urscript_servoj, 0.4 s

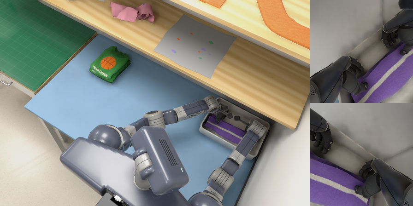R joints 2 52 3 43 1 -64 -5, 698 -222 831, -9 2 -100, 100 0 -9, 38, tips 15 20 124, 21 73 125, 4 73 125, -13 73 122, -28 76 109. L joints -13 65 -44 25 36 -50 27, 686 -67 831, -11 -19 -98, -99 14 9, 37, tips 15 -20 124, 21 -73 125, 4 -72 126, -13 -73 122, -28 -75 109. Torso joints 580. Base. Camera -182 -133 2224, 45 26 -86, 58 -82 6
servoj([0.0415, 0.9125, 0.0452, 0.7557, 0.0251, -1.1150, -0.0821]) # right
rq_move(153) # right
set_thumb([0.015, 0.020, 0.124]) # right
set_index([0.021, 0.073, 0.125]) # right
set_middle([0.004, 0.073, 0.125]) # right
set_ring([-0.013, 0.073, 0.122]) # right
set_little([-0.028, 0.076, 0.109]) # right
servoj([-0.2242, 1.1319, -0.7611, 0.4348, 0.6218, -0.8700, 0.4756]) # left
rq_move(156) # left
set_thumb([0.015, -0.020, 0.124]) # left
set_index([0.021, -0.073, 0.125]) # left
set_middle([0.004, -0.072, 0.126]) # left
set_ring([-0.013, -0.073, 0.122]) # left
set_little([-0.028, -0.075, 0.109]) # left
set_torso([0.580])
set_base([0.000, 0.000, 0.0000])

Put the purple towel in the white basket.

servoj([0.0400, 0.9105, 0.0449, 0.7516, 0.0282, -1.0809, -0.0872]) # right
rq_move(142) # right
set_thumb([0.015, 0.018, 0.124]) # right
set_index([0.021, 0.076, 0.125]) # right
set_middle([0.004, 0.076, 0.125]) # right
set_ring([-0.013, 0.076, 0.122]) # right
set_little([-0.028, 0.079, 0.109]) # right
servoj([-0.2262, 1.1314, -0.7634, 0.4290, 0.6118, -0.8419, 0.4782]) # left
rq_move(141) # left
set_thumb([0.015, -0.018, 0.124]) # left
set_index([0.021, -0.075, 0.125]) # left
set_middle([0.004, -0.075, 0.126]) # left
set_ring([-0.013, -0.076, 0.122]) # left
set_little([-0.028, -0.078, 0.109]) # left
set_base([0.000, 0.000, -0.0003])
